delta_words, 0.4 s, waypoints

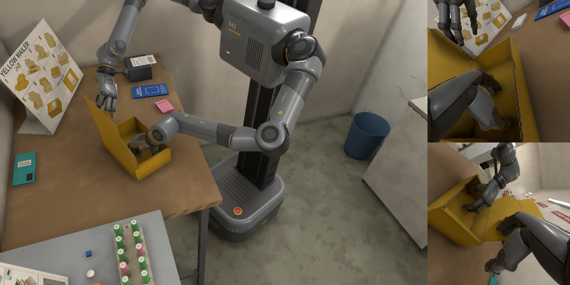R -377 799 903, -41 80 -44, 52 -20 -83, 72, tips 17 2 124, 28 93 125, 6 88 124, -13 40 67. L -219 925 806, -1 100 0, 92 1 -39, 61, tips 16 -6 123, 27 -84 125, 6 -84 124, -13 -40 65. Base. Camera 1743, 4 72 69, 100 -5 0

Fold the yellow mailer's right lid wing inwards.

R right 7 down 22 near 30 tipnear 4 cw 11 tipright 10 close 3t500501500i500497499m500503500r500500500 L right 2 down 13 near 1 tipaway 1 close 3t500496501i500500500m500499501r500500499 B500500500
